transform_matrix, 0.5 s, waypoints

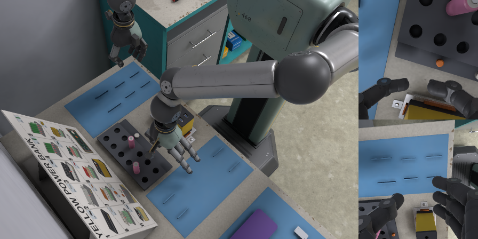R 439 -261 157, 0 0 -100, -100 0 0, 40, tips 0 -30 145, 23 28 147, 0 28 147, -23 29 147. L 535 21 50, -1 1 -100, 23 -97 -1, 22, tips 0 21 129, 23 -103 129, 0 -19 131, -23 -103 129. Base. Camera 853 336 968, -40 -34 -85, -72 69 6
right matrix: -0.002 -1.000 -0.003 0.439 -1.000 0.002 -0.002 -0.261 0.002 0.003 -1.000 0.157; gripper: 0.040; thumb: 0.000 -0.030 0.145; index: 0.023 0.028 0.147; middle: 0.000 0.028 0.147; ring: -0.023 0.029 0.147
left matrix: 0.972 0.233 -0.009 0.535 0.233 -0.972 0.007 0.021 -0.007 -0.009 -1.000 0.050; gripper: 0.022; thumb: 0.000 0.021 0.129; index: 0.023 -0.103 0.129; middle: 0.000 -0.019 0.131; ring: -0.023 -0.103 0.129
base: 0.000 0.000 0.000

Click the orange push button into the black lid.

right matrix: 0.002 -1.000 -0.016 0.439 -1.000 -0.002 0.000 -0.262 0.000 0.016 -1.000 0.156; gripper: 0.041; middle: 0.000 0.029 0.147; ring: -0.023 0.028 0.147
left matrix: 0.999 -0.041 0.000 0.554 -0.041 -0.999 0.007 -0.008 0.000 -0.007 -1.000 0.027; thumb: 0.000 0.022 0.128; middle: 0.000 -0.019 0.130
